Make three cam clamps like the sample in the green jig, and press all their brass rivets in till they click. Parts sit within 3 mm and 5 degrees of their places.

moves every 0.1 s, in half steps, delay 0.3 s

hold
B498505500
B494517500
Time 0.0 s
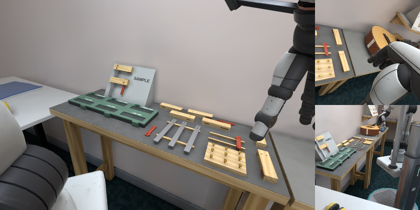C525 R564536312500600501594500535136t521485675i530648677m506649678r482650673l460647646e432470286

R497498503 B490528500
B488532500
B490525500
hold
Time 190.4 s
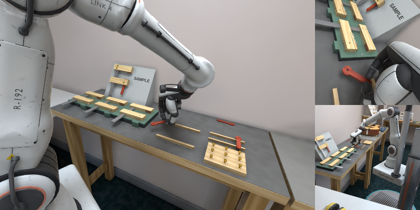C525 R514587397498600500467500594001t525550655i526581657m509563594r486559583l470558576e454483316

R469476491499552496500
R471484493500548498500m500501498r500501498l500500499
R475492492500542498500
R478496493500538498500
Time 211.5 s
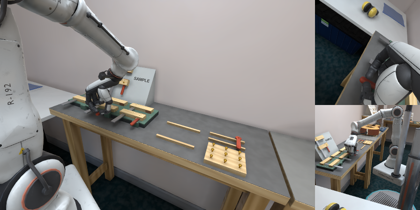C525 R437589406499600492410502543000t524551656i526581657m510564590r486561580l469560572e438481313

hold
R502502500498500500500
R502506501496502501500
R500508502494504501500
R500508502495504503500
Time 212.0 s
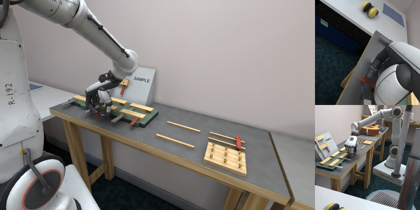C525 R437589406498600493410501543000t524551656i526581657m510564590r486561580l469560572e438481313

R503508503497502503500
R503504503
R503500503
R503498505
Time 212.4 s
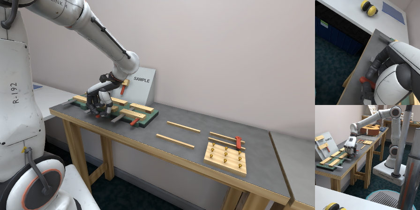C525 R437591407497599489411502545000t524551656i526581657m510564590r486561580l469560572e439481316

R506498509
R506498509
R506498507
R506498507
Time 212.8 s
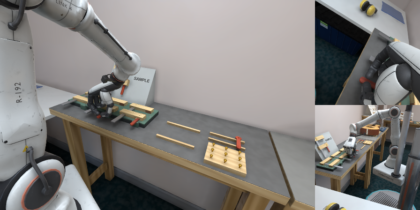C525 R437592408496599488411502545000t524551656i526581657m510564590r486561580l469560572e440482318

R506496509
R504496509
R504498509
R506498507
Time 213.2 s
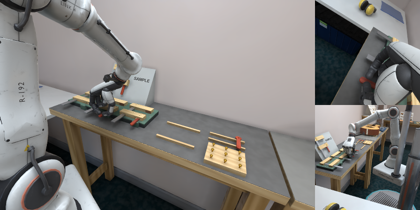C525 R439592410496599488411502545000t524551656i526581657m510564590r486561580l469560572e441482320

R506498507
R506498509
R504498507
R502498501
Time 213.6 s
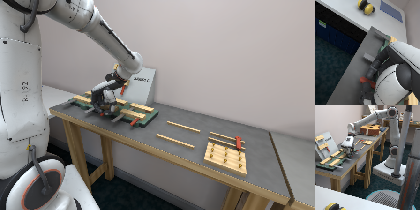C525 R440591413496599488411502545000t524551656i526581657m510564590r486561580l469560572e442483322

R501498498
hold
hold
hold
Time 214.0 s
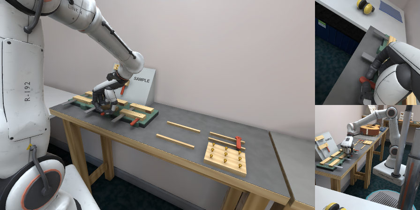C525 R440591414496599488411502545000t525550656i526581657m510564590r486561580l469560572e442483323

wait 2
Rt501507497i501494497
Rt501500500i500499500
Rt500499500i500501500
Rt500498500i500502500
Rt500497500i500503500
Rt500494500i499507500m500499506r500499502l501497503
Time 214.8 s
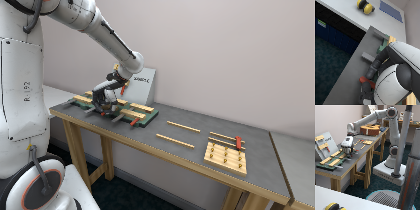C525 R440591414496599489411502545001t525550656i526581657m510564590r486561580l469560572e442483323

Rt500495499i499507500m500498510r500497509l500498504
Rm499498511l501497508
Rm499500508r500499505l500500505
Rm499499504r500500503l501500503
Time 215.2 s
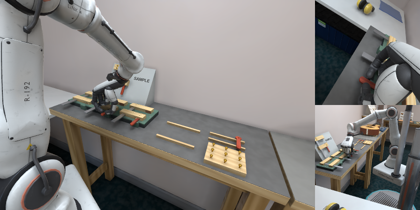C525 R440591414496599489411502545007t525546656i525586657m510563593r486560581l469558574e442483323

R500494498i500501500m500500503r500500503l501500502
R500490498m500500503r500499504l501500502
R505482497500504500500r500500503l500500502
R516478492500508500500r500500503l500500502
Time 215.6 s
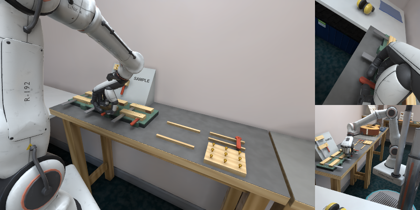C525 R440591414496599488411502545011t525543655i525590657m509561603r486558590l469557580e442483323

R532474488502518500500i500499499
R549474481502530500500l501499502
R568478475502542500500
R585488468502552500500
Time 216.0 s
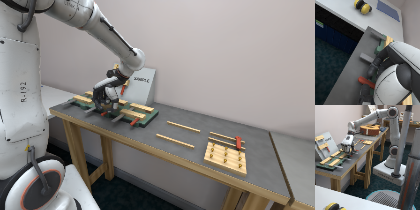C525 R442588413496599489413502549011t525544655i525591657m509562605r486557593l469557583e442482321

R598494463501558498500
R604498461501562496500
R606500461501566496500
R604500461501566496500
